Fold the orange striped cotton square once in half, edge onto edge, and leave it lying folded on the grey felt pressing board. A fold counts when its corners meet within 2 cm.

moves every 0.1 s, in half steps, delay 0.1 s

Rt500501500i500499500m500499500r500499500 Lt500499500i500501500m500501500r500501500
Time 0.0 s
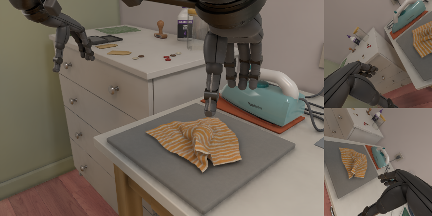C525 R516534336500600499549501587081t513490603i518589604m503590605r489590602e473437267 L449542403499600500451499413080t513510603i518411604m503411605r489410602e403445336

R501502507t500512501i500488501m500488500r500488500 L509500498t500489501i500512501m500512500r500512500
R505506519t500511501i500486501 L520500493i500514501
R509508529502504499500t500514501i500487501m500488500r500489500 L534500490502506499500t500486501i500513501m500512500r500512500
R510510534503508497500t500512500i500489500m500488500r500489500 L541500489503512497500t500488500i500511500m500512500r500512500
R507510536505510496500t500512500i500489500m500488500r500488500 L539500488506518495500t500488500i500511500m500512500r500512500
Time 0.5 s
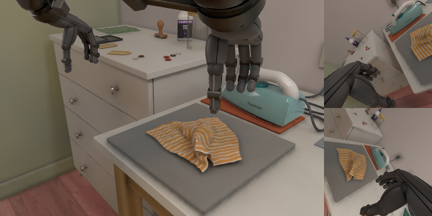C525 R517535340500600500551500586060t513503605i518574606m503577605r490577602e474437270 L455542402500600500448500414060t513497605i518426606m503424605r489423602e405446334

R507510536506514495500t500511500i500490500m500488500r500488500 L541500487506524492500t500489500i500510500m500512500r500512500
R508510535509518492500t500503500i500499500m500499500r500494500 L539500488506528492500t500497500i500501500m500501500r500506500
R509510536509520492500t501513498i500494499m500497499r500494500 L539500488506530492500t501487498i500506499m500503499r500505500
R510510534508520491500t500503500i500496500m500495500 L539500488509530492500t500497500i500504500m500504500r500503500
R510510534508520491500t500503500i500496500m500495500 L542500488509530492500t500497500i500504500r500503500
